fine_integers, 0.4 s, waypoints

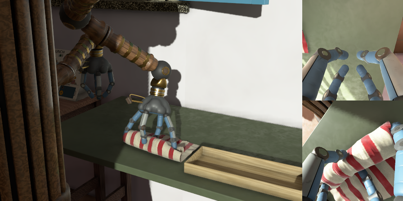R 531 -94 46, -33 2 -94, 94 -7 -33, 45, tips 0 -32 180, 116 0 177, -2 33 181, -116 0 177. L 645 236 159, 0 0 -100, -66 75 0, 35, tips 0 27 179, 27 0 179, 0 -27 179, -28 0 179. Base. Camera -720 -799 675, 83 46 -31, 48 -88 -1
53056,-9388,4619,-21041,-19601,3350,4482,0,-3169,18018,11620,3,17710,-185,3274,18084,-11648,29,17687,64505,23638,15908,-10998,29425,-1,3515,0,2739,17896,2711,-21,17877,4,-2736,17857,-2753,-31,17888,0,0,0

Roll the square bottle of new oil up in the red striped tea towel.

52342,-9393,4577,-18898,-17805,6042,2974,0,-916,16934,11551,3,17742,10,22,16455,-11595,6,17717,64498,23638,15912,-10999,29429,1,3500,0,2692,17887,2776,-30,17857,10,-2747,17854,-2765,-39,17884,-5,0,0
